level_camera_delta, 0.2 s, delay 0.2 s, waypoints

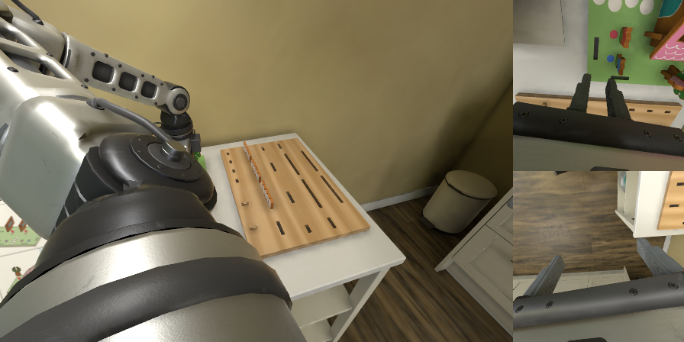R 305 172 113, 0 100 0, -44 0 90, 110. L -182 394 476, 0 100 0, -13 0 99, 24. Base. Head 64 39. Camera 519, 0 63 78, 100 0 0

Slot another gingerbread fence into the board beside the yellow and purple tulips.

R500500500 L570500510500553499500 B500500500
